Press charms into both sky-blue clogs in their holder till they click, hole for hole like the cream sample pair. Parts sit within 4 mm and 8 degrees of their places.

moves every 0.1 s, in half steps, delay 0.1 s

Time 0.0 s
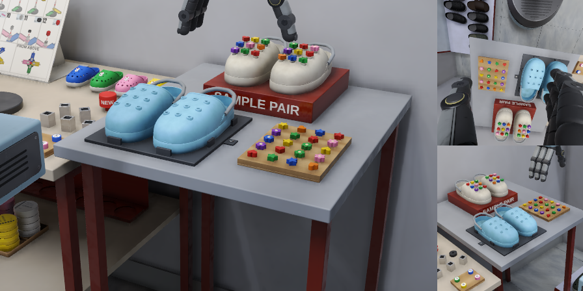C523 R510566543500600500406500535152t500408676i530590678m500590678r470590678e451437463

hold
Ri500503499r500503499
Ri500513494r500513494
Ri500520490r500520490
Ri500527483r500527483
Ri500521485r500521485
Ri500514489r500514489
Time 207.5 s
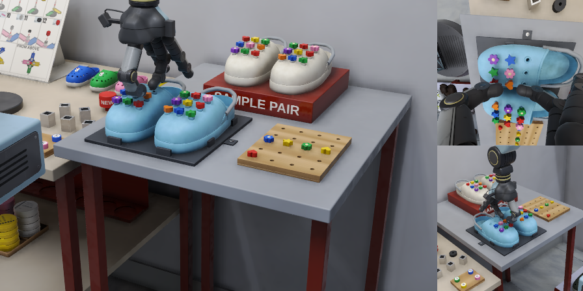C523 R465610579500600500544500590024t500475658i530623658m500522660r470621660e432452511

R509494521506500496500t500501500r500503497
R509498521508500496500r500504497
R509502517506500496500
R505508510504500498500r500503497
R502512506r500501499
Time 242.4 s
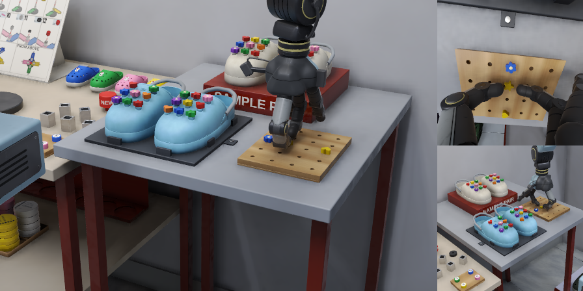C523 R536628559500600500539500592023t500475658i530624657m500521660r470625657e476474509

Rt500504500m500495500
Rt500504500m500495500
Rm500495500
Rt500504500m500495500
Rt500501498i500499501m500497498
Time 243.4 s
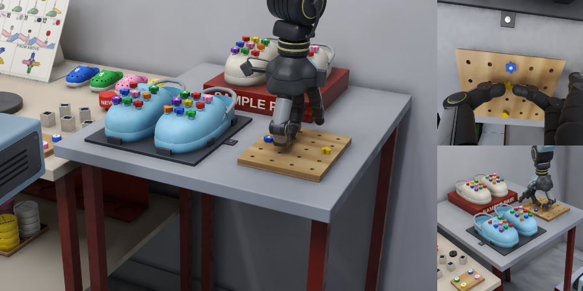C523 R536628559500600500539500592012t500479658i530616664m500514660r470617664e476474509

Ri500492505r500494504
Rt500503499i500503498r500501499
Ri500503498r500501499
Ri500503498r500503498
Ri500503498r500503497
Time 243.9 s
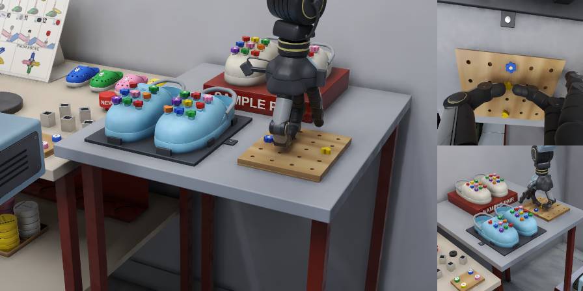C523 R536628559500600500539500592011t500479658i530613666m500514660r470614666e476474509

Rr500503497
Ri500503498r500503497
hold
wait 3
R500498500
R500494500
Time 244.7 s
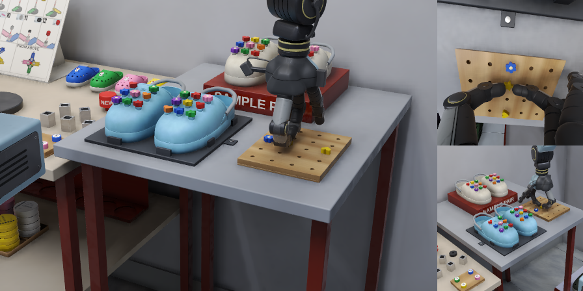C523 R536628559500600500539500592011t500479658i530616664m500514660r470618662e476474509

R500488500
R498480500
R496468502
R492454504
R475440511500496500500
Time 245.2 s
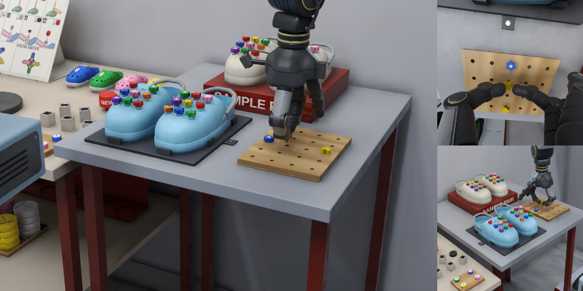C523 R536623560500600500539500592011t500479658i530616664m500514660r470618662e474471508

R453432519500492500500e448456493
R422434531498484500500e436452494
R399440540498478500500e432452496
R387450545498472500500e434456494
R383456547500470502500e436462496
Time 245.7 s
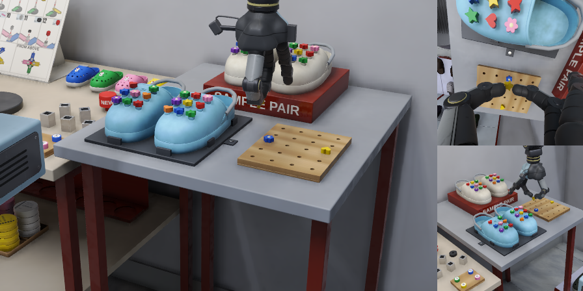C523 R519607566501600500528500596011t500479658i530616664m500514660r470618662e462460505

R379466549500468502500e440470498
R379470551500468502500
R377476549500468500500
R381478549500470500500
R385486545500474502500
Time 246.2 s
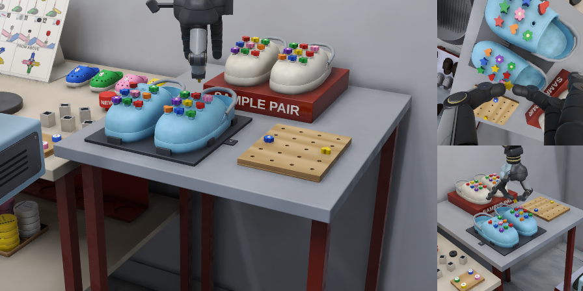C523 R489599579501600500500500600011t500479658i530616664m500514660r470618662e446452505

R395492544498478502500
R412502537500482502500
R428510530500488500500
R449518519500494500500
R463522514500496502500
